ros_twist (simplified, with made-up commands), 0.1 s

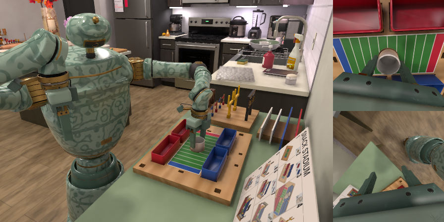R 429 -273 272, 1 0 -100, -97 26 -1, 71. L 532 205 56, 0 0 -100, 0 100 0, 57. Base. Camera 993 -480 566, -62 67 -41, 73 68 0

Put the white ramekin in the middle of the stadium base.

right_twist: {linear: {x: 0.000, y: 0.000, z: 0.000}, angular: {x: 0.00, y: 0.00, z: 0.00}}
right_gripper: {position: 0.071}
left_twist: {linear: {x: 0.000, y: -0.004, z: -0.020}, angular: {x: 0.00, y: 0.00, z: 0.00}}
left_gripper: {position: 0.055}
cmd_vel: {linear: {x: 0.000, y: 0.000}, angular: {z: 0.00}}
